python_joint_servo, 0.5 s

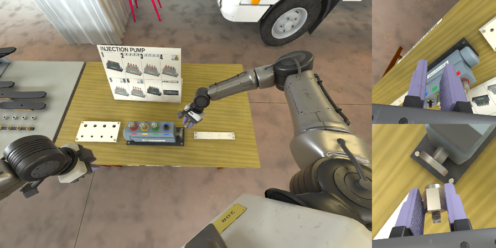R joints 72 52 -110 105 99 -41 118, 427 -199 119, -10 50 -86, 98 20 1, 29. L joints 103 49 -111 124 91 -76 -18, 424 204 319, 0 0 -100, 100 -2 0, 20. Torso joints 442. Base. Camera 207 -33 786, 31 -21 -93, -57 -82 0
right.servo_j([1.264, 0.915, -1.913, 1.828, 1.736, -0.723, 2.066])
right.gripper.move(0.029)
left.servo_j([1.797, 0.857, -1.935, 2.167, 1.584, -1.331, -0.306])
left.gripper.move(0.020)
torso.move(0.442)
base.move(0.000, 0.000, 0.000)

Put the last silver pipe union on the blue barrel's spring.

right.servo_j([1.472, 0.791, -1.988, 1.965, 1.457, -0.997, 2.364])
right.gripper.move(0.001)
left.servo_j([1.798, 0.857, -1.934, 2.168, 1.585, -1.331, -0.306])
